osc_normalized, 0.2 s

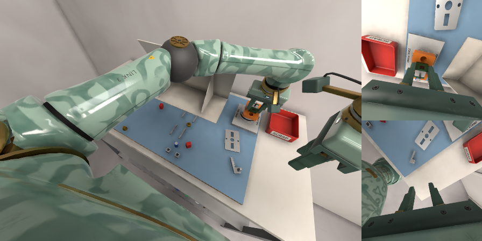R 368 -140 209, 0 0 -100, 93 -37 0, 36. L 604 -52 105, 24 0 -97, -1 100 0, 31. Base. Head 30 52. Camera 152 38 465, 53 31 -79, 50 -86 0

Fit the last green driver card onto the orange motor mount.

[0.000, 0.000, 0.000, 0.000, 0.000, 0.000, 0.35, 0.002, -0.001, -0.014, 0.000, 0.000, 0.000, 0.62, 0.000, 0.000, 0.000, 0.000, 0.000]
